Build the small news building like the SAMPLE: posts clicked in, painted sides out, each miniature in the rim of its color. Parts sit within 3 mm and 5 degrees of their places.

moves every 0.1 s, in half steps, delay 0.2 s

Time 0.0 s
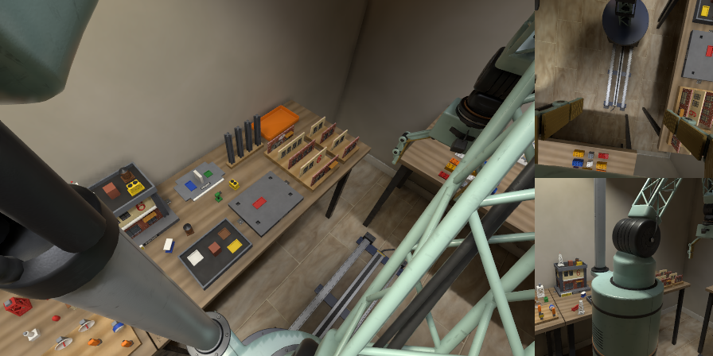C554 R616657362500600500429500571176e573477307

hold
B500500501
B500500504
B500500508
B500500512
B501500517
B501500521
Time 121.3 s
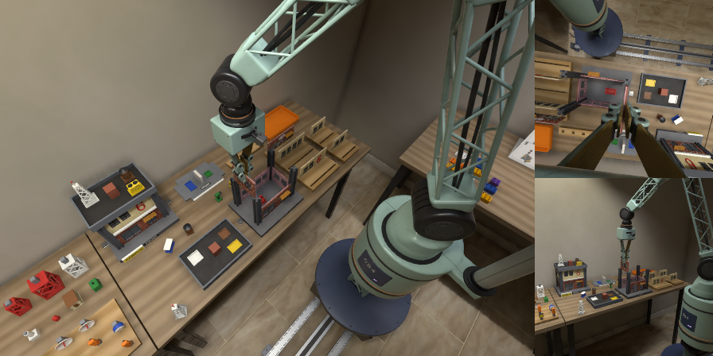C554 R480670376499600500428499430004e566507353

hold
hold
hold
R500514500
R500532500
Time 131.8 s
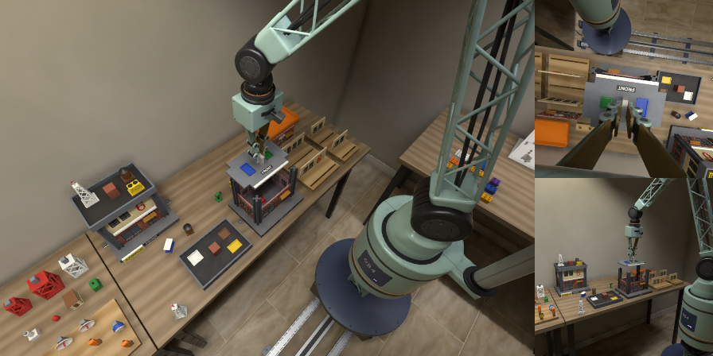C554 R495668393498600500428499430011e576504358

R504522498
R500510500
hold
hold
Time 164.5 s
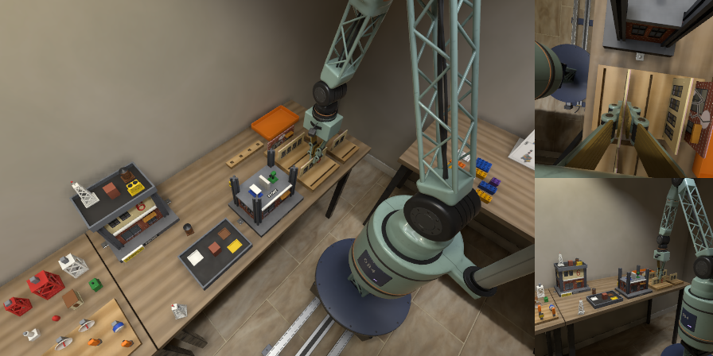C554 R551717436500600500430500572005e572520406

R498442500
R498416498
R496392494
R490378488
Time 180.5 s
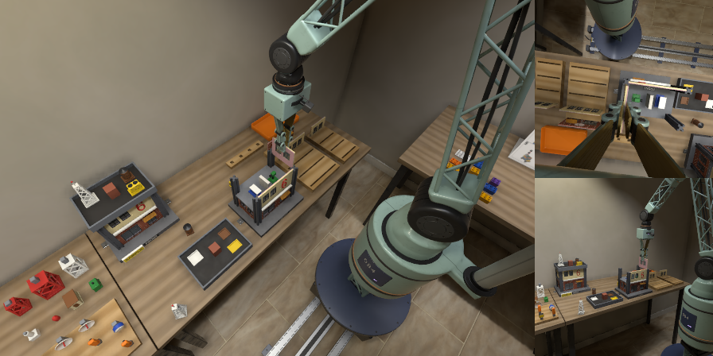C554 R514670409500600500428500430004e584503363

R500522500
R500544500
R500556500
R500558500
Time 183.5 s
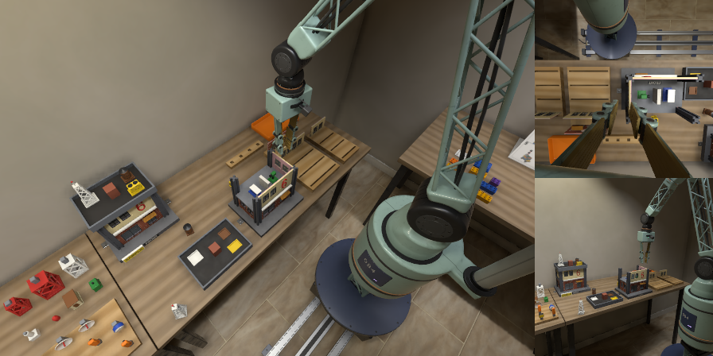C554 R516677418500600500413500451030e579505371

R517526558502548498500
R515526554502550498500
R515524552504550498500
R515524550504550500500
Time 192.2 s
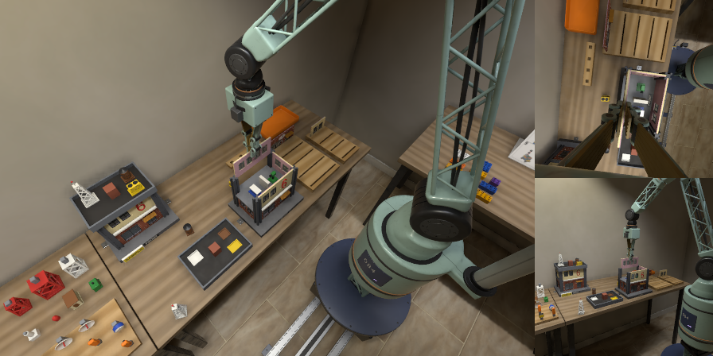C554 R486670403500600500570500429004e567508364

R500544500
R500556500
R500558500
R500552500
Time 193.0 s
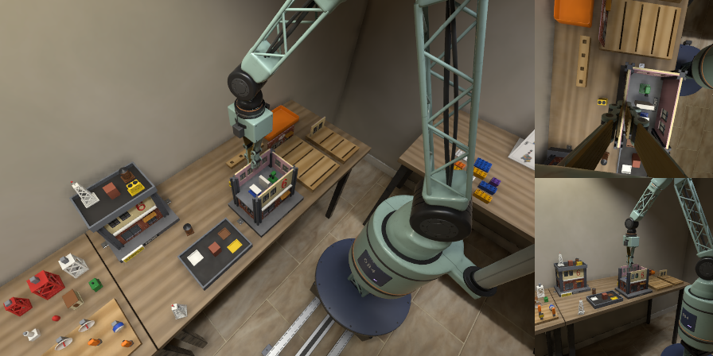C554 R486687403500600500570500429004e556514369

hold
R500502500
hold
hold
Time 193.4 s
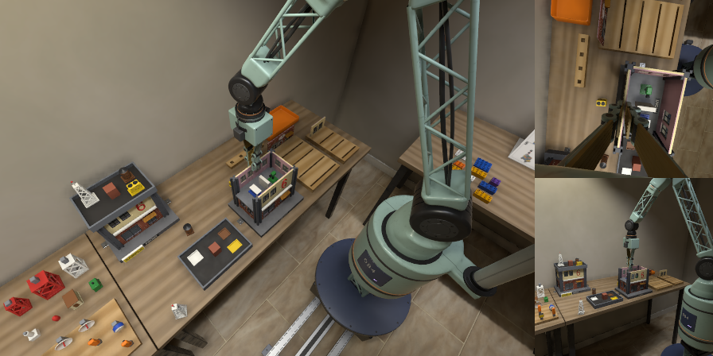C554 R486690403500600500570500429004e554514370

R500500500500500500518
hold
hold
hold
hold
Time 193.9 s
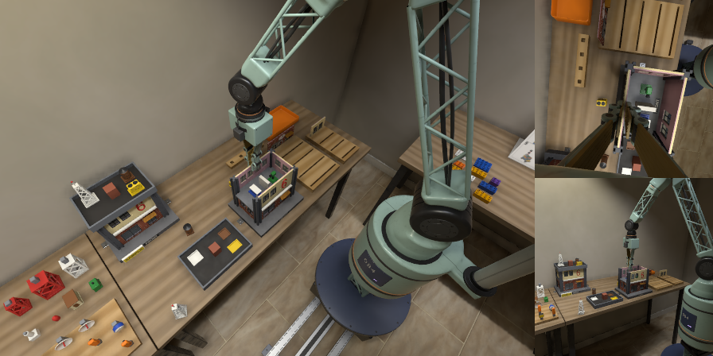C554 R486690403500600500570500429016e554514370

hold
hold
hold
R500486498
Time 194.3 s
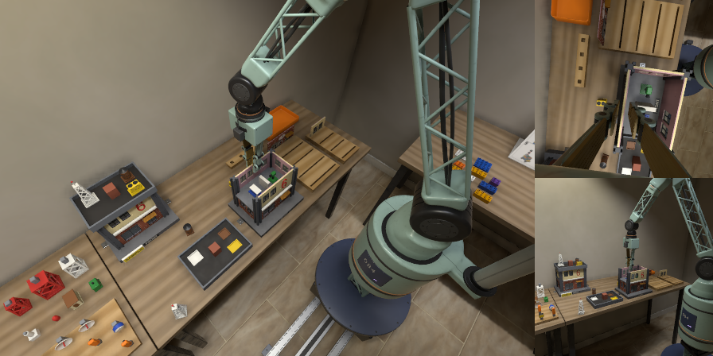C554 R486690403500600500570500429024e554514370

R500470500500500500506
R502448500
R504436506
R518438520
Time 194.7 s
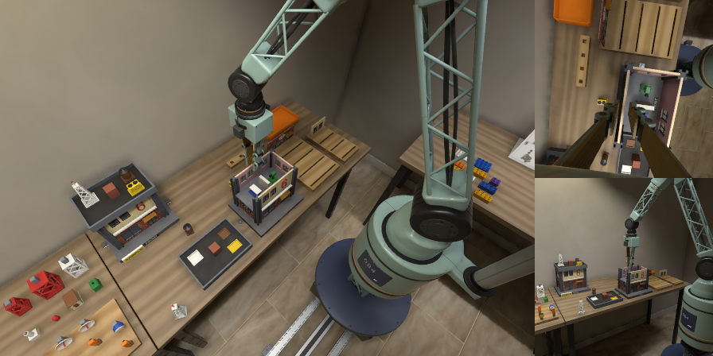C554 R487684403500600500570500429030e558512368

R535456543
R557482569
R572502587
R580516596
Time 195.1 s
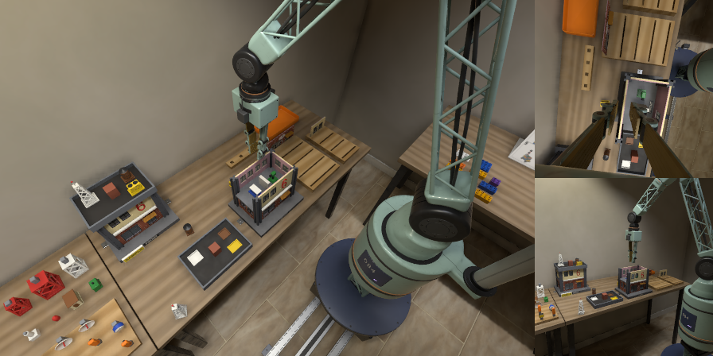C554 R493674411499600500570500429030e568508368

R582522596
R580524596
R580526596
R580526596
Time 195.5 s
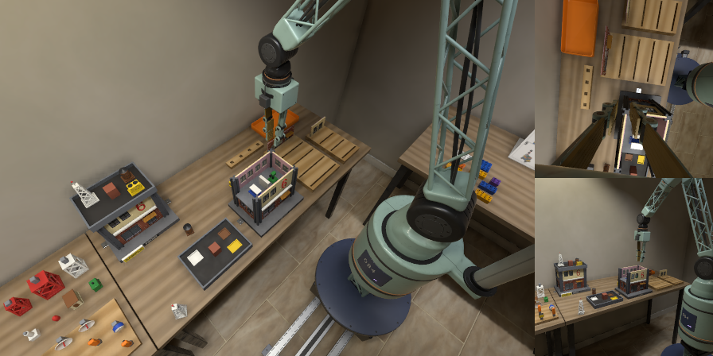C554 R510678431499600498570500429030e573509378

R582528596
R582528596
R582526596
R580526596
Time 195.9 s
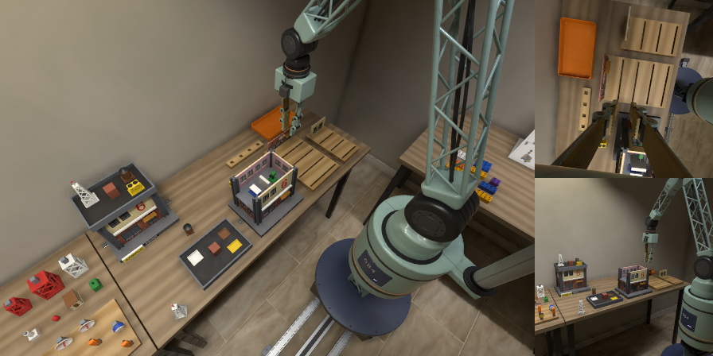C554 R526683450498600498570500429030e578511390

R580526596
R580526598
R580528596
R578530594
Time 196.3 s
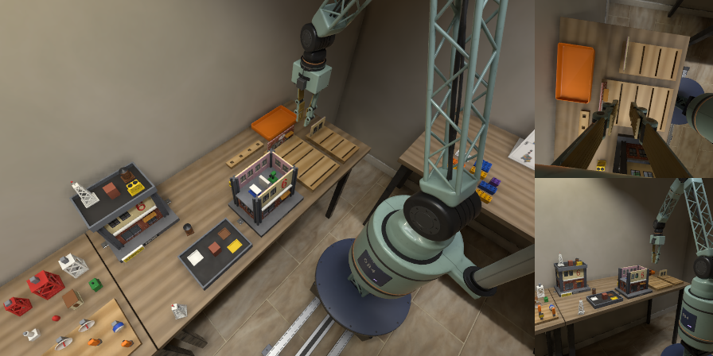C554 R543688470498600498570500429030e583515404

R574534588
R562538575
R549544561
R533546541
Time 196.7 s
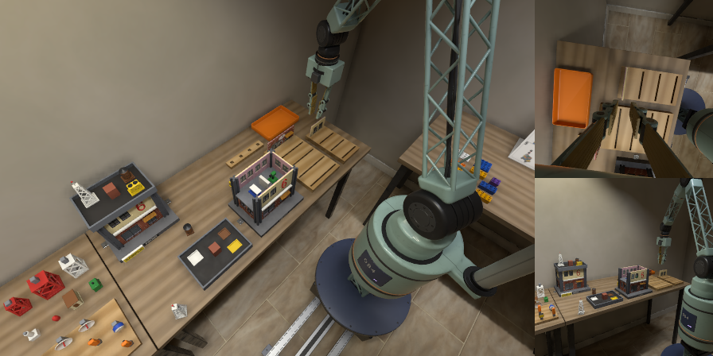C554 R558695487498600498570500429030e588521417

R522546524
R508536510
R502524504
R500510502
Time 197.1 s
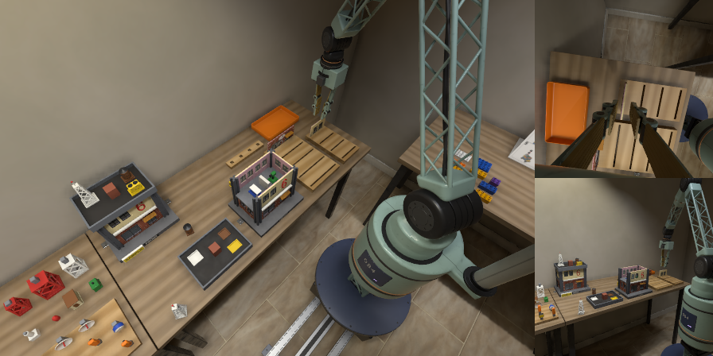C554 R563704493499600499570500429030e588526426

R500504500
hold
hold
hold
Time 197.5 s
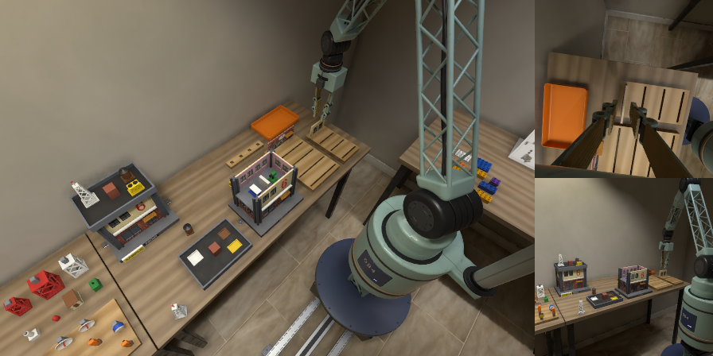C554 R563705493500600500570500429030e588527426

R500514498
R500530496
R500548498
R500552498
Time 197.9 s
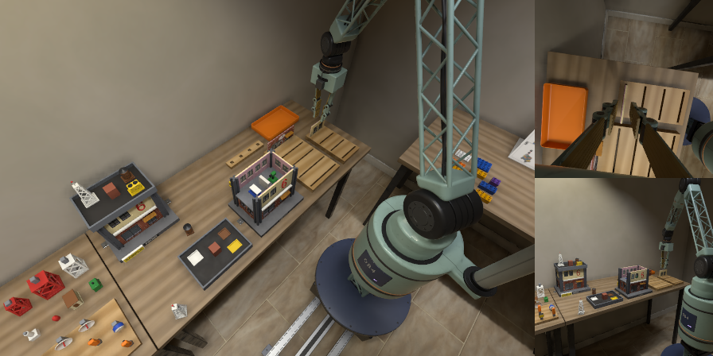C554 R563708493500600500570500429030e587528428

R500542500
R500526500
R500510502
hold
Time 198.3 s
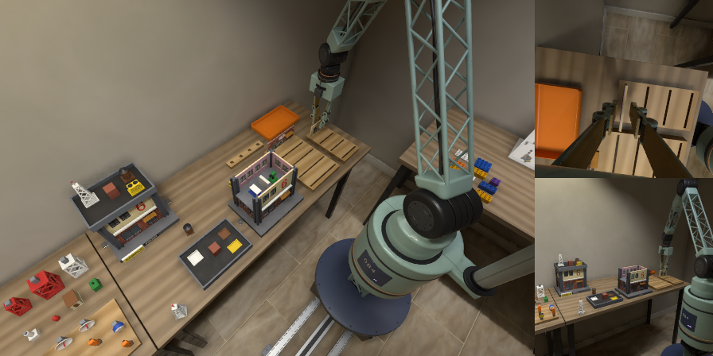C554 R563717493500600500570500429030e585533433

hold
R500498500500500500470
R500500500
hold
hold
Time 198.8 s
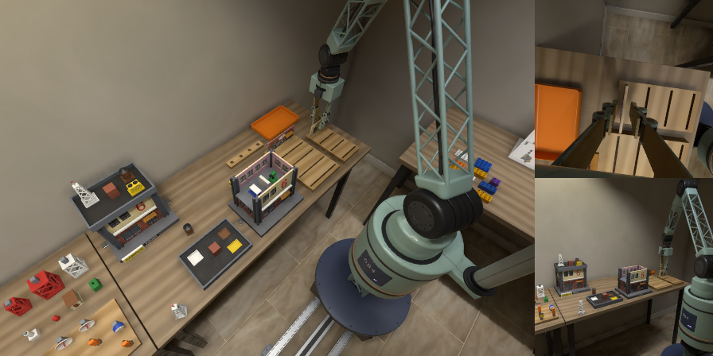C554 R563717493500600500570500429030e585533434

hold
hold
hold
hold
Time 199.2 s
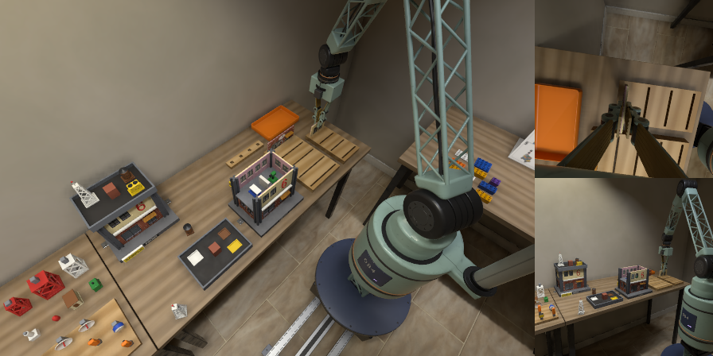C554 R563717493500600500570500429005e585533434

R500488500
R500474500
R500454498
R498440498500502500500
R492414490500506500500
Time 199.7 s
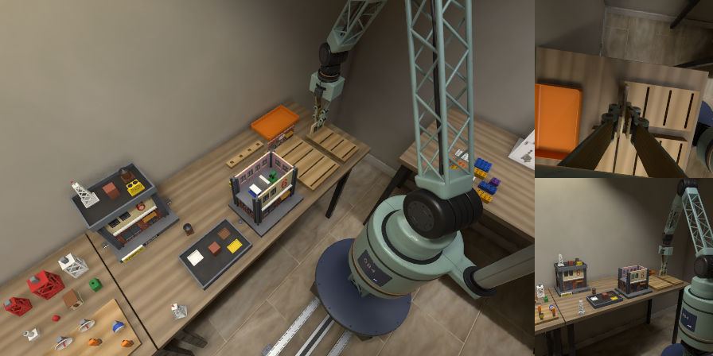C554 R563714493500600500570500429005e586530430

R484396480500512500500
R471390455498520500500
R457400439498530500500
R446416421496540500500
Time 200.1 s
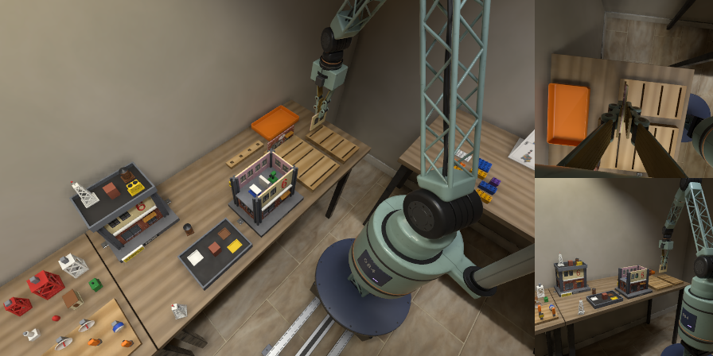C554 R561695490500600501566501424006e589519415

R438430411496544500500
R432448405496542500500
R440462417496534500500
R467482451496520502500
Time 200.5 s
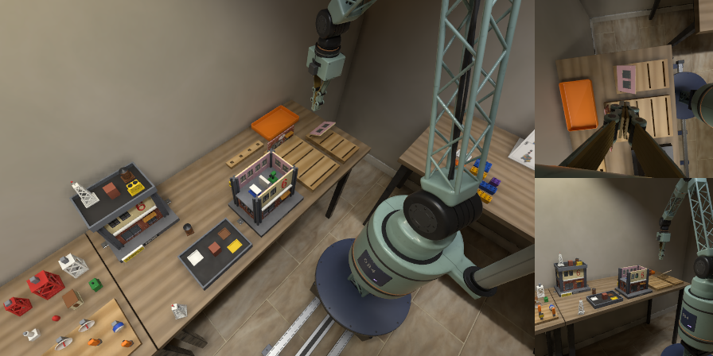C554 R549678474500600502542502409000e588511395

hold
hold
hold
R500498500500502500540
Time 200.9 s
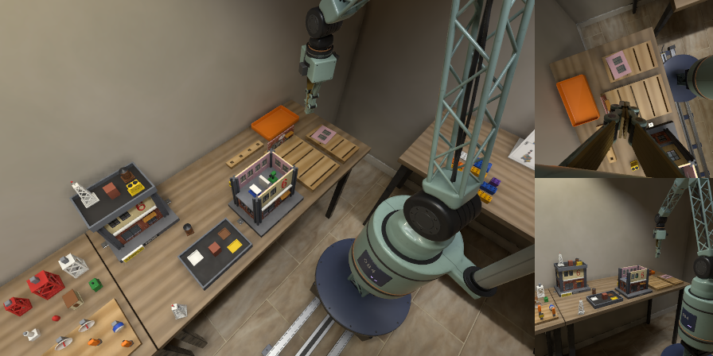C554 R543675465500600501530501405000e588509391

R502490502500506500540
R508482504500516500540
R522490514500540500540
R532506525500566500540
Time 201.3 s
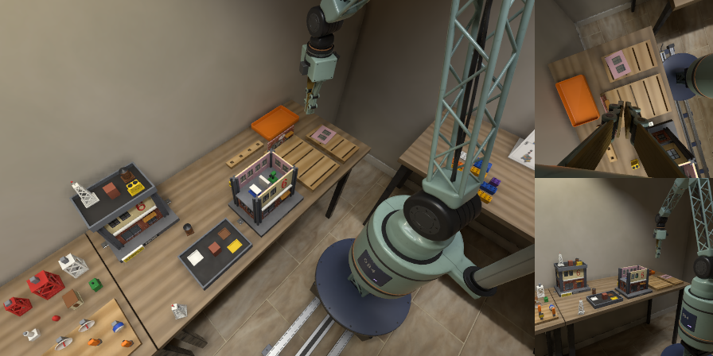C554 R544673465500600501528501404018e589509390

R539524531500582500540
R539534529500588500540
R539540527500584500540
R535544527500578500500
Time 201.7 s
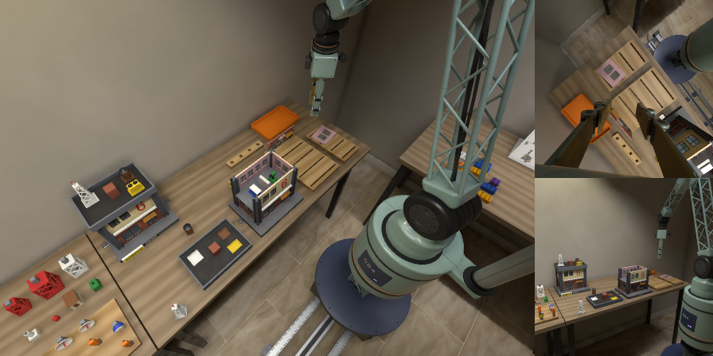C554 R550675470500600500480500402075e591510395

R536542525500572498500
R534542523500572498500
R534546525502578498500
R538552525502586498500
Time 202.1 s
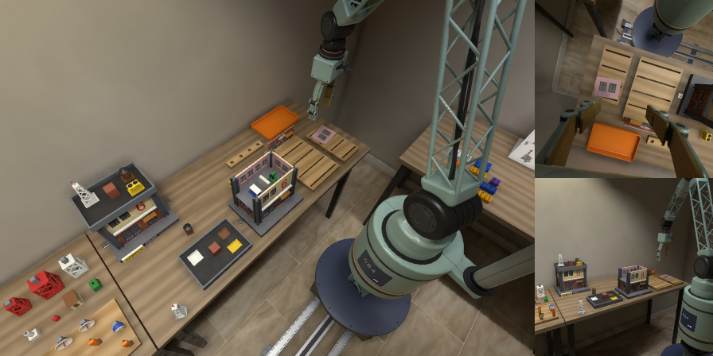C554 R558684475500600499431499428108e591514404

R536554525502590498500
R534552525502592500500
R528550521502590500500
R524548518502588498500
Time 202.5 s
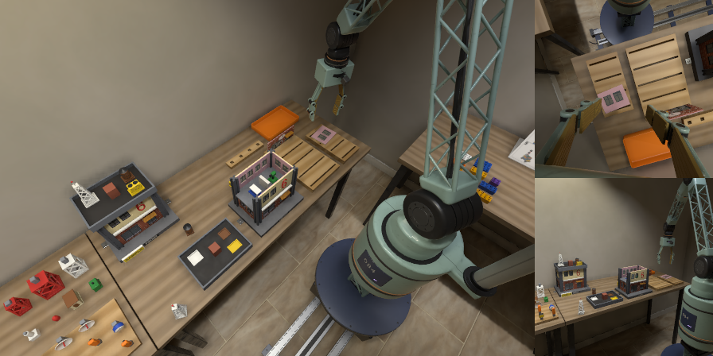C554 R565695481500600499401500483108e592518414

R520550514502584498500
R520550512502576498500
R514550508502558500500
R508550506500538500500
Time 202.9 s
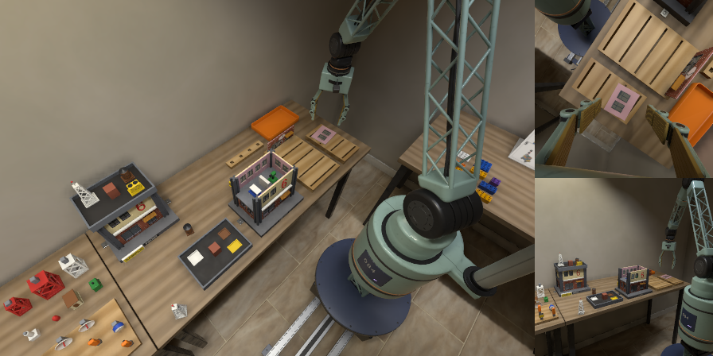C554 R570705484500600499410500544108e591524423

R504540504500518500500
R502526502502506498500
R502512498
R500504498
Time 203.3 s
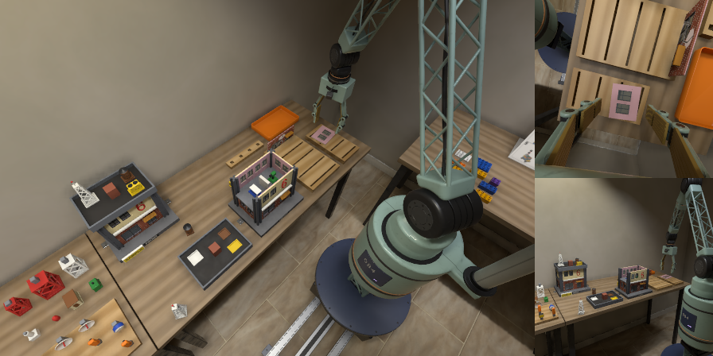C554 R572715485500600499424500564108e590528430

hold
hold
hold
hold
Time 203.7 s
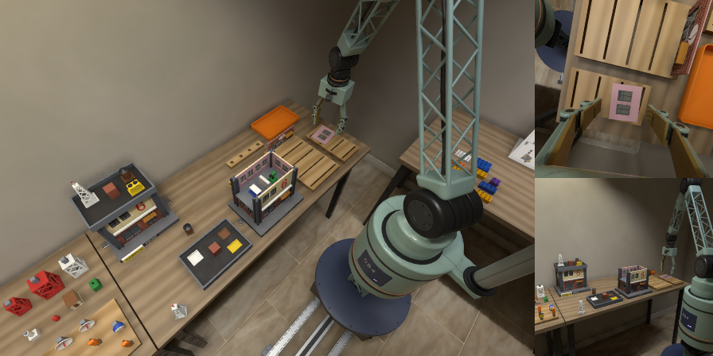C554 R572716485500600500424500564108e590528430

hold
R498514502
R498530504
R498546504500498502500
R498548502
R498540502
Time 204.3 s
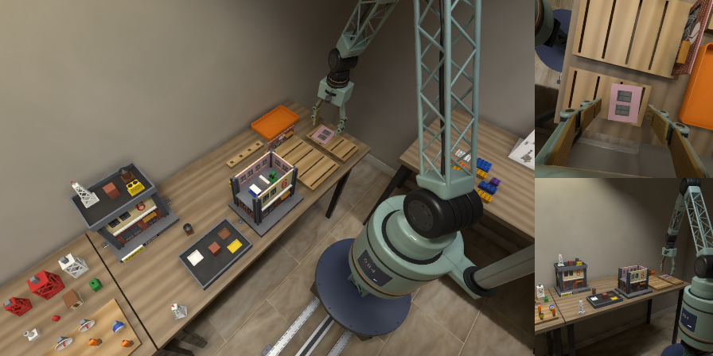C554 R571720486500600500423500564108e588532434

R500526500500500500500
R500512500
hold
R500500500
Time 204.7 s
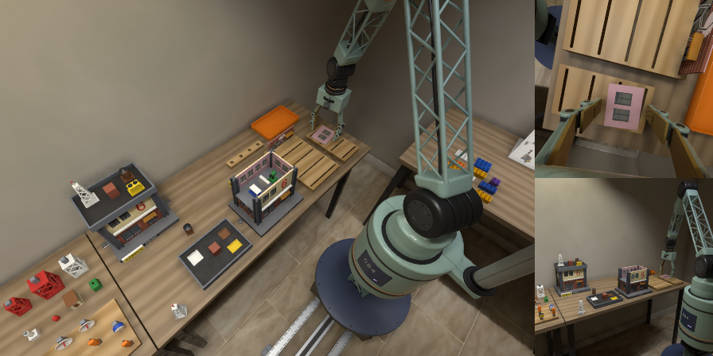C554 R571727486500600500423500564108e587536438

R500498500500500500460
R500500500500500500460
R500500500500500500460
R500500500500500500460
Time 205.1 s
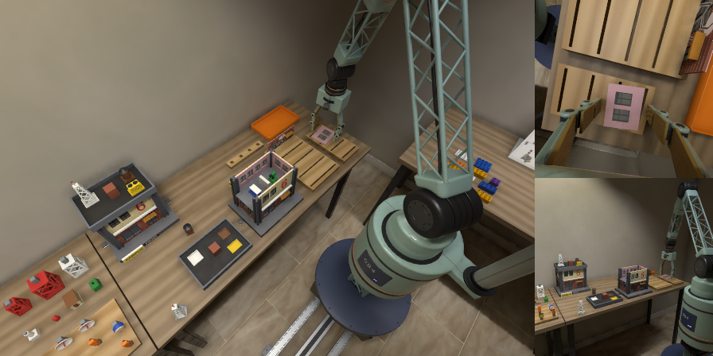C554 R571727486500600500423500564102e587536438

R500500500500500500460
R500500500500500500490
R500500500500500500490
R500500500500500500490
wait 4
R500490500
R500480500
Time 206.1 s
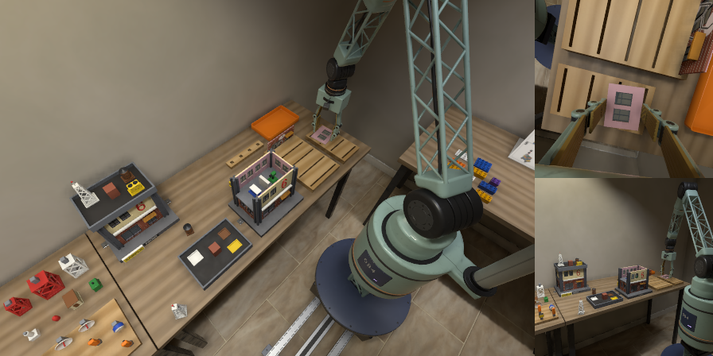C554 R571727486500600500423500564084e587536438

R500476500
R500480500
hold
hold
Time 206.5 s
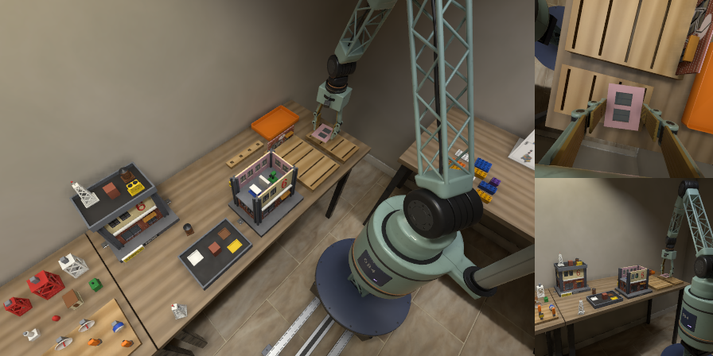C554 R571723486500600500423500564084e588533435

hold
hold
B500500499
B505501493
B514503482
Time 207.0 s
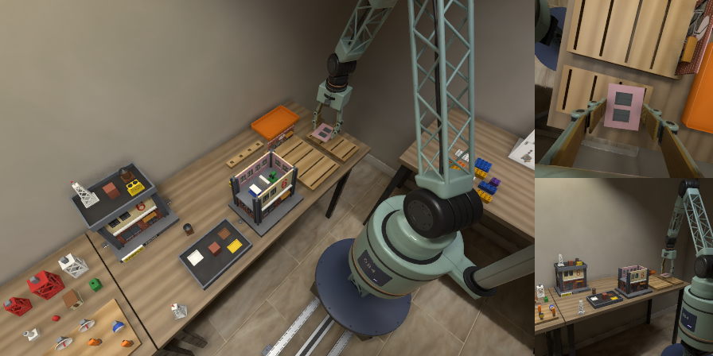C554 R571723486500600500423500564084e588533435

B525505467
B534507454
B542510443
B549514434
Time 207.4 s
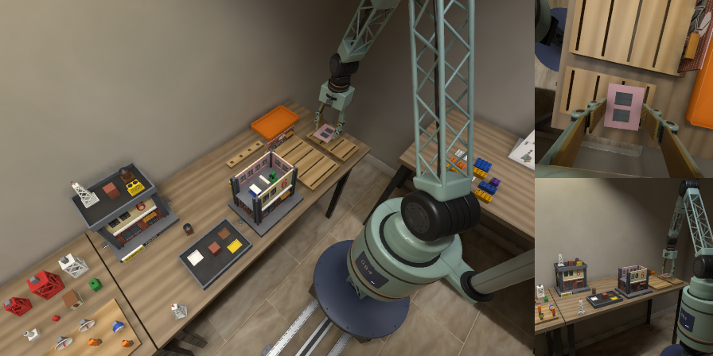C554 R576723484500600500427500568084e590533432

R500498500502500498500 B554518427
B557522422
R500500500 B557526420
B554529422
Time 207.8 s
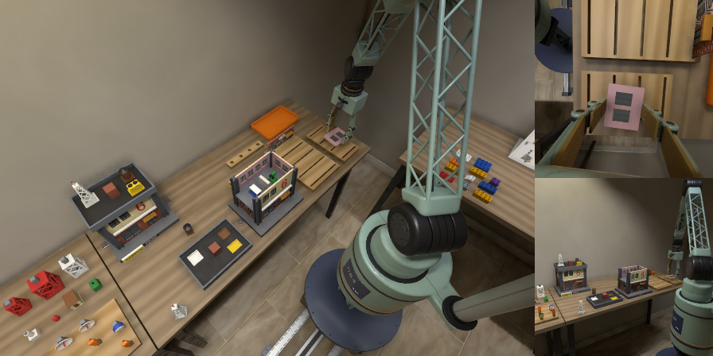C554 R589722476499600500442500581084e594533420

B550530425
B544530431
B538528438
B529524450
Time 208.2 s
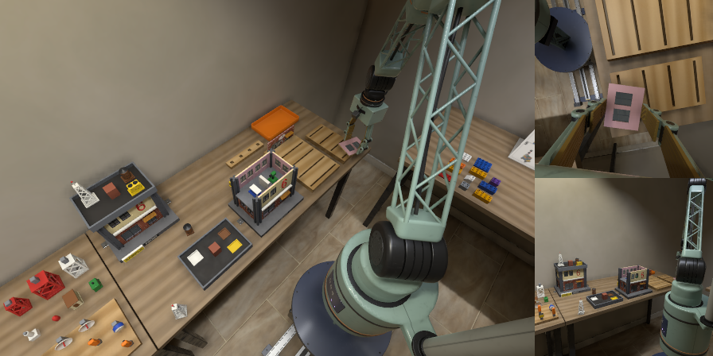C554 R606723458499600500461499592084e598533402

B521520461
B513513475
B506506488
hold
